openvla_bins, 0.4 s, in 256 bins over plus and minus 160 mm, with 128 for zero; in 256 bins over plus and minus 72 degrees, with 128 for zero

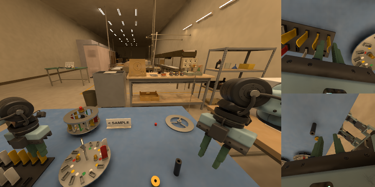R 204 192 280, -24 95 21, 53 31 -79, 28. L -415 245 385, 0 94 35, 100 -2 5, 22. Base. Camera 434, 0 -94 -35

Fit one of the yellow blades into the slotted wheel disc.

128 128 128 128 128 128 66 128 129 129 128 128 128 1 128 128 128
